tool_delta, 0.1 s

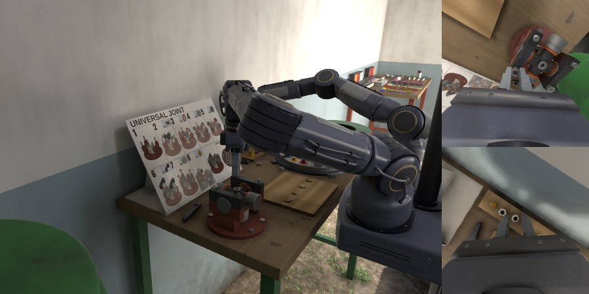R 21 480 1406, -47 88 -2, -5 0 100, 26. L 47 390 902, 0 100 0, -17 0 -99, 16. Base. Camera 1375, 0 34 94, 100 -1 0

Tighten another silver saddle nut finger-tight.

R500500500 L500500501500500525494 B500500500
